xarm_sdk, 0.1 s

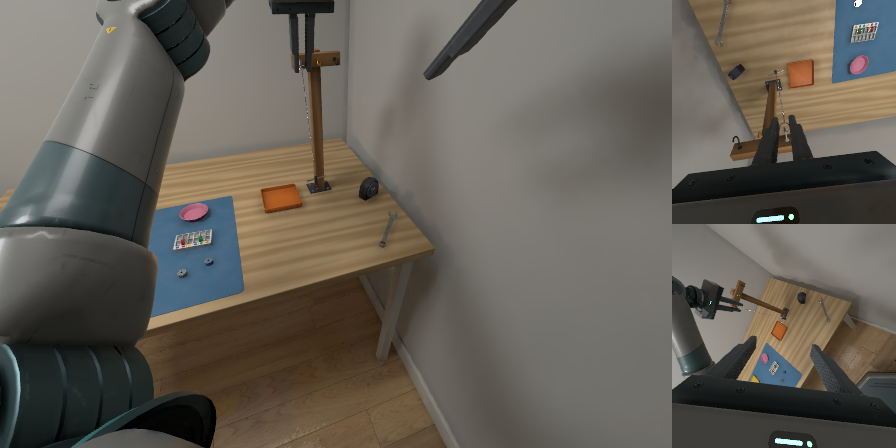R 515 158 541, 46 50 -73, -24 -72 -65, 100. L 765 494 420, 21 22 -95, -72 69 0, 18. Camera 129 43 582, 66 37 -66, 49 -87 0
right.set_servo_cartesian([515.1, 157.6, 540.9, -138.2, -12.2, -29.4])
right.set_gripper_position(667)
left.set_servo_cartesian([765.2, 494.2, 420.0, 179.8, 17.8, -134.1])
left.set_gripper_position(122)

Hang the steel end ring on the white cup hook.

right.set_servo_cartesian([515.1, 157.7, 540.9, -138.2, -12.2, -29.4])
left.set_servo_cartesian([765.7, 493.7, 420.6, 179.8, 17.8, -134.1])
left.set_gripper_position(268)
